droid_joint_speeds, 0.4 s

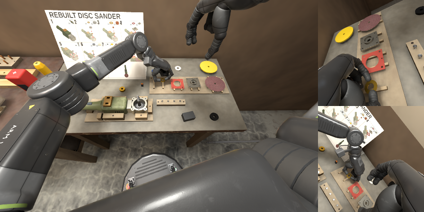R joints 136 66 -83 130 100 -91 57, 357 -220 314, 0 0 -100, 99 17 0, 56, tips 15 11 125, 24 83 126, 6 82 125, -10 40 66, -21 39 60. L joints 86 -7 -81 50 105 -65 -38, 501 -180 43, -17 0 -99, 0 100 0, 10, tips 18 -29 106, 18 -64 108, 6 -44 66, -10 -41 59, -22 -40 54. Torso joints 219. Base. Head -17 53. Camera 118 -26 488, 47 -18 -86, -30 -95 3

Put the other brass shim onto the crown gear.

[0.00, 0.01, 0.00, 0.00, 0.00, 0.00, -0.01, 0.42, 0.000, 0.000, 0.000, 0.000, 0.000, 0.000, 0.000, 0.000, 0.000, 0.000, 0.000, 0.000, 0.000, 0.000, 0.000, 0.27, 0.69, -0.04, 1.20, -0.01, 0.10, 0.80, 0.93, 0.000, 0.000, 0.000, 0.000, 0.000, 0.000, 0.000, 0.000, 0.000, 0.000, 0.000, 0.000, 0.000, 0.000, 0.000, -0.001, 0.000, 0.000, 0.000, 0.00, 0.00]
